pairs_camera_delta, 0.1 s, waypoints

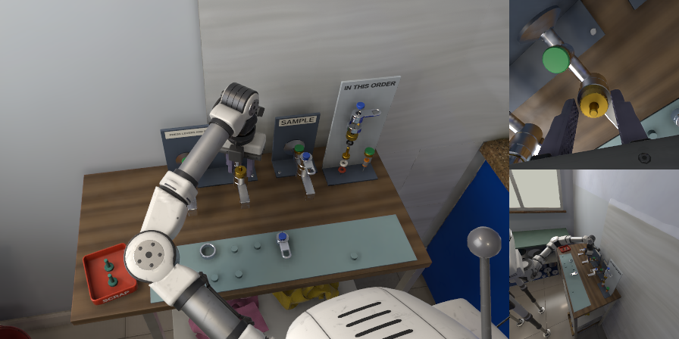R -35 0 1067, -2 64 77, 96 21 -15, 37. Base. Camera 924, 3 -64 -76

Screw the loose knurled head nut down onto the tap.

position x=+1 y=+0 z=+0 rotation rx=+0.6 ry=-14.2 rz=-16.8 | base forward=-1 left=+0 turn_left=+0.0
